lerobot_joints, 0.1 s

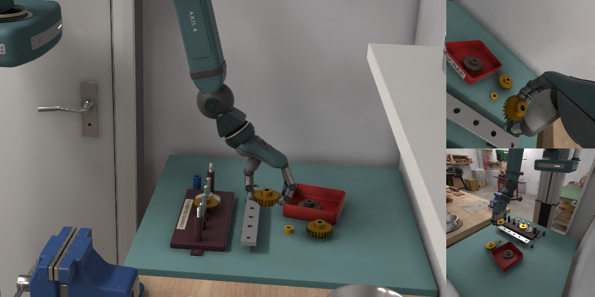R joints 4 69 97 -23 0, 627 -28 104, 1 0 -100, 100 -8 1, 47, tips 15 14 125, 21 76 125, 3 76 125. Torso joints 936. Camera 639 -1455 775, -7 93 -37, 100 9 3
{"j1.pos": 4.3, "j2.pos": 68.9, "j3.pos": 97.0, "j4.pos": -23.2, "j5.pos": 0.0, "grip.pos": 49, "thumb_x.pos": 15.4, "thumb_y.pos": 14.4, "thumb_z.pos": 124.6, "index_x.pos": 20.9, "index_y.pos": 76.3, "index_z.pos": 125.5, "middle_x.pos": 3.5, "middle_y.pos": 76.5, "middle_z.pos": 125.5, "t1.pos": 935.9}

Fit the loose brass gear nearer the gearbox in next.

{"j1.pos": 3.0, "j2.pos": 65.4, "j3.pos": 108.0, "j4.pos": -30.7, "j5.pos": -0.2, "grip.pos": 34, "thumb_x.pos": 16.3, "thumb_y.pos": 31.4, "thumb_z.pos": 122.4, "index_x.pos": 20.4, "index_y.pos": 64.8, "index_z.pos": 123.5, "middle_x.pos": 3.8, "middle_y.pos": 70.3, "middle_z.pos": 124.1, "t1.pos": 935.9}
